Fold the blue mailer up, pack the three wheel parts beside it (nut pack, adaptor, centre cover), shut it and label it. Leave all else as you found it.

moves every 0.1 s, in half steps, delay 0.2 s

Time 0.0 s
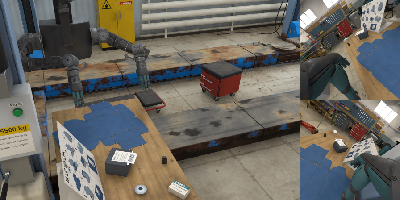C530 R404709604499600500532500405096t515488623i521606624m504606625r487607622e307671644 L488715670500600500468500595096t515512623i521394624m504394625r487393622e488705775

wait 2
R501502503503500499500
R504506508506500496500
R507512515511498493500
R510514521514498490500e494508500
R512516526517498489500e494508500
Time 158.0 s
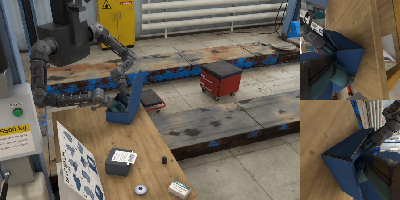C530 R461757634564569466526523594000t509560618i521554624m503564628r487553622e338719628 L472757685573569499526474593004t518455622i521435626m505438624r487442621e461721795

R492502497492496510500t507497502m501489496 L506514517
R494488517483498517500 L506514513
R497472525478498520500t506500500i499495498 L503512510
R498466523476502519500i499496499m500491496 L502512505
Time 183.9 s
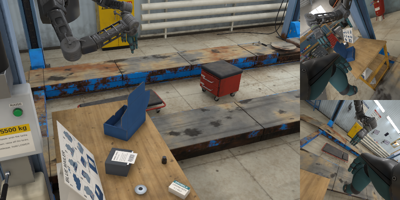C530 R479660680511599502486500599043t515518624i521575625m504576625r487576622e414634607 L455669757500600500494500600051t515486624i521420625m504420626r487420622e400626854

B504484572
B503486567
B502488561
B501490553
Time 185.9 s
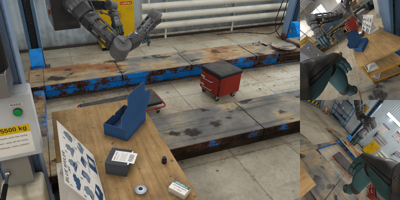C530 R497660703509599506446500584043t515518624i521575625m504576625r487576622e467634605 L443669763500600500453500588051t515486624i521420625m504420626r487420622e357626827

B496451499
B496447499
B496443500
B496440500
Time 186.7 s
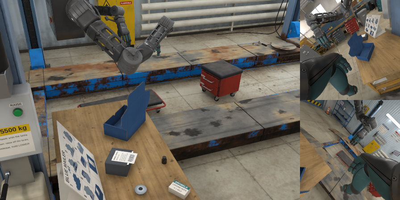C530 R513660658509599506446500584043t515518624i521575625m504576625r487576622e482634559 L459669718500600500453500588051t515486624i521420625m504420626r487420622e373626781

B495429500
B495428500
B495427499
B494426499
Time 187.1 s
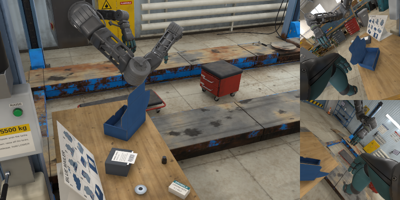C530 R523660629509599506446500584043t515518624i521575625m504576625r487576622e492634529 L469669689500600500453500588051t515486624i521420625m504420626r487420622e384626752

B494426500
B495426500
B495426500
B495426499
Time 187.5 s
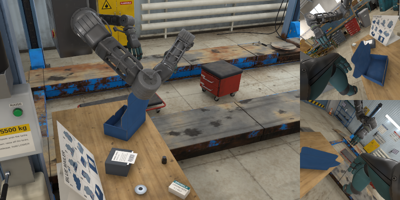C530 R534660598509599506446500584043t515518624i521575625m504576625r487576622e503634498 L479669658500600500453500589051t515486624i521420625m504420626r487420622e395626721

B495427499
B495429500
B495430500
B495432500
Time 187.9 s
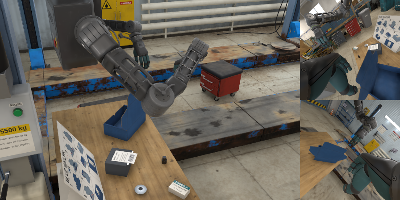C530 R544660567509599506446500584043t515518624i521575625m504576625r487576622e513634468 L490669627500600500454500589051t515486624i521420625m504420626r487420622e405626690

B495434499
B496437499
B496440500
B496442500
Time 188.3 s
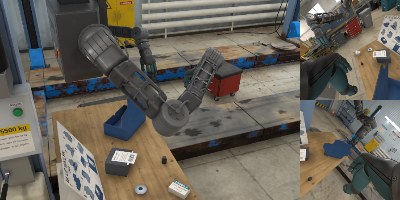C530 R554660538509599506446500584043t515518624i521575625m504576625r487576622e523634440 L500669599500600500454500589051t515486624i521420625m504420626r487420622e415626663

B496445500
B496449500
B497453500
B497457499
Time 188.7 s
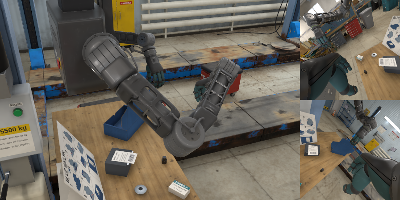C530 R562660515509599506446500584043t515518624i521575625m504576625r487576622e530634417 L508669575500600500454500589051t515486624i521420625m504420626r487420622e423626640

B497461499
B498465500
B498469500
B498474500
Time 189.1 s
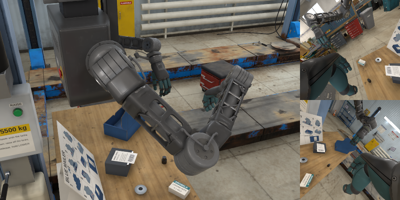C530 R568660497509599506447500585043t515518624i521575625m504576625r487576622e536634400 L514669557500600500454500589051t515486624i521420625m504420626r487420622e429626623

B499479500
B499484500
B499488500
B500493500
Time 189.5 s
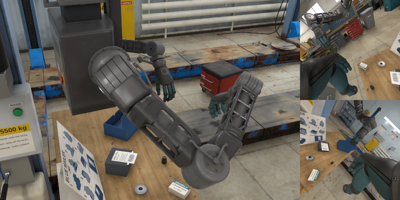C530 R572660487509599506447500585043t515518624i521575625m504576625r487576622e539634391 L518669547500600500454500589051t515486624i521420625m504420626r487420622e432626614

hold
hold
hold
hold
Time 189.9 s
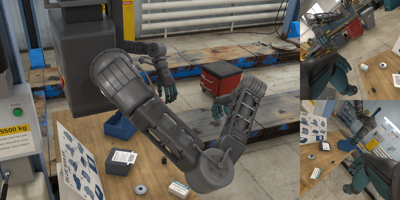C530 R573660485509599506447500585043t515518624i521575625m504576625r487576622e540634389 L519669545500600501454500589051t515486624i521420625m504420626r487420622e433626613

hold
hold
Le496516492
Le492536480
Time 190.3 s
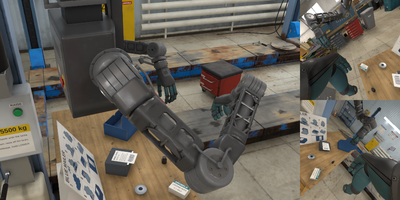C530 R572660485509599506447500585043t515518624i521575625m504576625r487576622e540634389 L519669545500600500454500589051t515486624i521420625m504420626r487420622e433626613

Le492550469
L501500498e492554463
Le494556459
Le496558454
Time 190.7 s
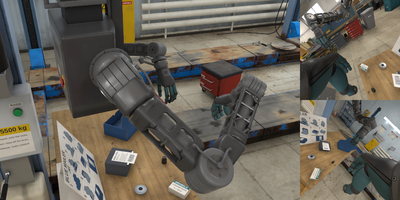C530 R572660485509599506447500585043t515518624i521575625m504576625r487576622e540634389 L519669545500600500454500589051t515486624i521420625m504420626r487420622e431635607

Le497558450
Le498548454
hold
L500500500
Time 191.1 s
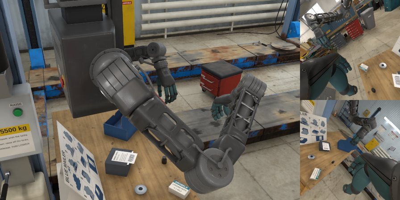C530 R572660485509599506447500585043t515518624i521575625m504576625r487576622e540634389 L519669545500600500454500589051t515486624i521420625m504420626r487420622e430647596

hold
hold
L499544496
L500588494
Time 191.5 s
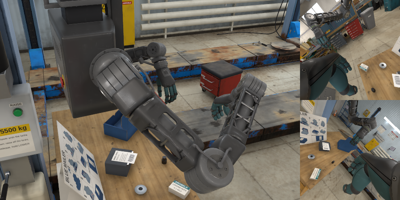C530 R572660485509599506447500585043t515518624i521575625m504576625r487576622e540634389 L519669545500600501454500589051t515486624i521420625m504420626r487420622e430648596

L502606490
L503604492e483522470
L501604492e486524467
L500604489
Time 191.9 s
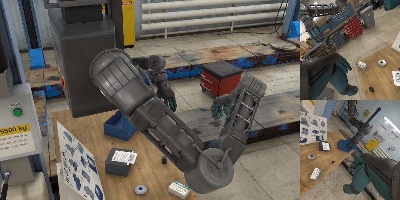C530 R573660485509599506447500585043t515518624i521575625m504576625r487576622e540634389 L519690544500600500454500589051t515486624i521420625m504420626r487420622e426651591

L501604492
L503604492
L501604492500502500500
L501602492
